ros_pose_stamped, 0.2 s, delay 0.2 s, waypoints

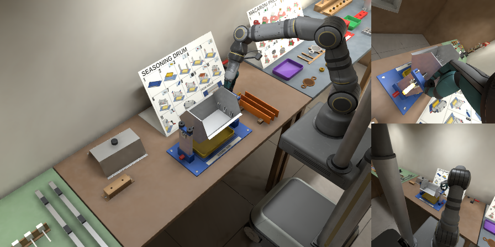R 418 222 189, 0 -1 -100, -22 98 -1, 9, tips 13 24 104, 13 54 105, 5 37 58. Base. Camera -236 1101 1116, 50 -48 -72, -70 -72 -1
pose: {position: {x: 0.4184, y: 0.2220, z: 0.1890}, orientation: {x: 0.111, y: -0.994, z: 0.007, w: 0.001}}
gripper: {position: 0.0087}
thumb: {thumb_x: 0.0126, thumb_y: 0.0238, thumb_z: 0.1042}
index: {index_x: 0.0128, index_y: 0.0536, index_z: 0.1054}
middle: {middle_x: 0.0052, middle_y: 0.0365, middle_z: 0.0581}
base: {forward: 0.0000, left: 0.0000, turn_left: 0.000}

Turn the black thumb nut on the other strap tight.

pose: {position: {x: 0.4178, y: 0.2207, z: 0.1903}, orientation: {x: -0.376, y: -0.927, z: 0.004, w: 0.002}}
gripper: {position: 0.0000}
thumb: {thumb_x: 0.0141, thumb_y: 0.0369, thumb_z: 0.1004}
index: {index_x: 0.0148, index_y: 0.0414, index_z: 0.1018}
middle: {middle_x: 0.0052, middle_y: 0.0365, middle_z: 0.0549}
base: {forward: 0.0000, left: -0.0006, turn_left: 0.000}
